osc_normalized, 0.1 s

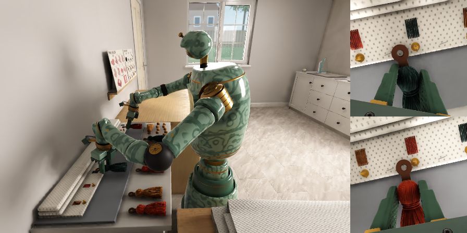R 552 -211 842, 33 0 -94, -1 -100 0, 29. L 566 231 837, 15 -8 -99, -42 -91 1, 29. Base. Camera 272 896 1350, -3 -93 -37, -100 4 -1

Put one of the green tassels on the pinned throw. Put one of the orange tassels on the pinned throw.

[0.000, 0.000, 0.000, 0.000, 0.000, 0.000, 0.65, 0.002, 0.000, 0.000, -0.003, 0.001, -0.029, 0.98, 0.000, 0.000, 0.000]
